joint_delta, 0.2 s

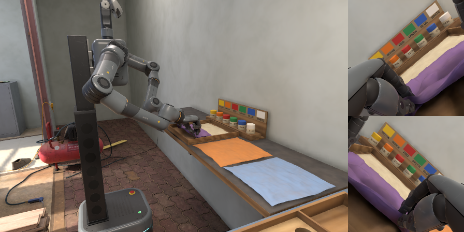R joints -36 55 -10 110 -49 -7 93, 424 -359 841, 40 1 -92, 91 13 40, 0, tips 17 40 124, 24 53 124, 6 50 126, -14 43 56. L joints 76 -2 -119 90 16 -91 136, 427 -184 840, 40 -1 -92, -91 5 -40, 0, tips 16 -37 124, 24 -53 126, 6 -51 125, -14 -43 56. Torso joints 711. Base. Camera -104 -1340 1218, 37 90 -25, 92 -39 -1

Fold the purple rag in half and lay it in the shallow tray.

R497491503498495506497500t503522491i499490496m500489494r500499500 L483501504494485496491500t503477491i499514495m500509495r500501500 B500500500
